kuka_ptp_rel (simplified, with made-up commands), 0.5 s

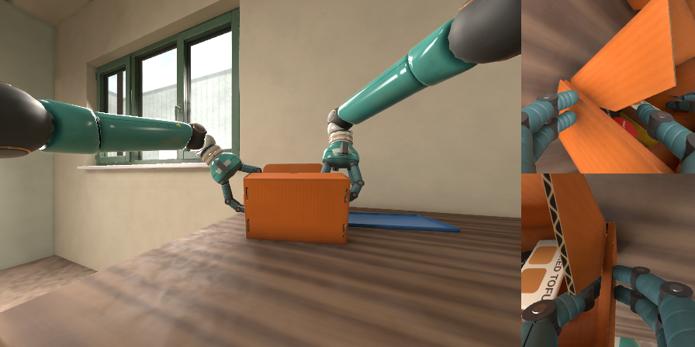R joints 132 45 -119 44 -36 95 -62, 609 -193 98, -33 17 -93, -21 -97 -10, 5, tips 0 -11 145, 12 11 146, -12 11 146. L joints 103 44 -56 60 -67 71 -57, 659 16 94, 2 -71 -71, 1 -71 71, 59, tips 0 37 145, 12 -37 146, -12 -40 146. Torso joints 364. Base. Head 0 0. Camera 183 0 159, 100 0 0, 0 -100 0

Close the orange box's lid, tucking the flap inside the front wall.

R: PTP_REL {A1 -0.03, A2 -0.03, A3 0.00, A4 -0.06, A5 0.00, A6 0.02, A7 -0.02}
R: GRIP(0.0)
L: PTP_REL {A1 1.14, A2 0.38, A3 0.52, A4 -2.11, A5 0.74, A6 2.06, A7 -1.16}
L: GRIP(60.5)
L: SET_thumb({thumb_x 0.0, thumb_y 1.6, thumb_z 0.0})
L: SET_index({index_x 0.0, index_y -0.4, index_z 0.0})
